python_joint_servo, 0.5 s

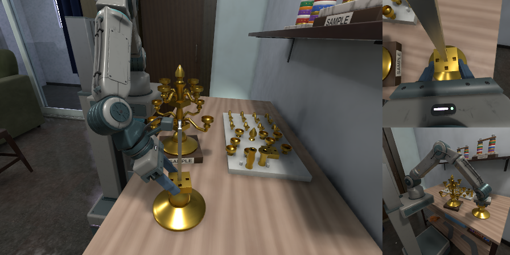R joints 70 53 -3 86 51 51 -122, 362 -526 100, 56 14 -82, 24 -97 -1, 58. Torso joints 577. Base. Camera 439 -885 439, -9 89 -45, 99 12 3
arm.servo_j([1.224, 0.933, -0.057, 1.497, 0.893, 0.897, -2.136])
arm.gripper.move(0.058)
torso.move(0.577)
base.move(0.000, 0.000, 0.000)

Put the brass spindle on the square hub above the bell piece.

arm.servo_j([1.227, 0.916, -0.060, 1.503, 0.886, 0.909, -2.129])
arm.gripper.move(0.073)
